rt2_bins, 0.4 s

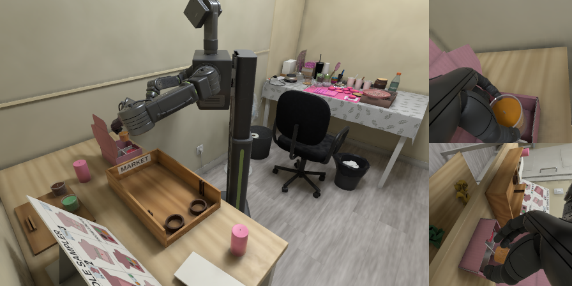R 416 -72 146, 57 31 -76, -47 88 0, 34, tips 13 16 104, 20 62 105, 6 63 105, -8 34 55, -18 33 50. L 497 69 127, -5 -31 -95, -100 6 4, 31, tips 12 -9 105, 12 -67 105, 5 -37 52, -8 -35 47, -18 -35 42. Base. Camera 69 1118 682, -3 -86 -51, -100 3 1

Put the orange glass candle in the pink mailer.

0 128 128 128 128 128 128 148 128 128 128 128 128 128 128 128 128 128 128 128 128 128 128 129 126 126 128 128 128 206 128 128 128 128 128 128 128 128 128 128 128 128 128 128 128 128 128 128
